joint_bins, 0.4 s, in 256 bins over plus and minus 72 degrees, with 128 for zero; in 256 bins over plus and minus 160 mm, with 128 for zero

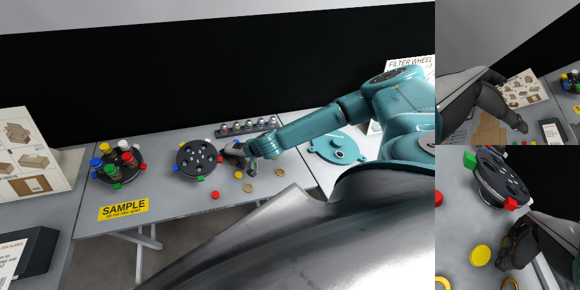R joints 66 67 -113 117 6 -36 78, 370 -267 -4, 0 0 -100, 93 36 1, 20, tips 16 21 106, 17 68 107, 6 44 74. L joints 108 58 -50 97 80 -112 33, 446 351 529, 0 0 -100, -100 0 0, 96, tips 15 12 123, 21 -106 124, 4 -106 125. Torso joints 391. Base. Head -31 54. Camera 105 -38 588, 51 -31 -81, -52 -85 0

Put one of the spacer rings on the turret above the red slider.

128 128 128 128 128 128 128 8 129 137 126 129 122 125 128 128 126 128 128 128 128 128 128 128 255 128 128 128 128 128 128 128 128 128 128 128 128 128 128 128
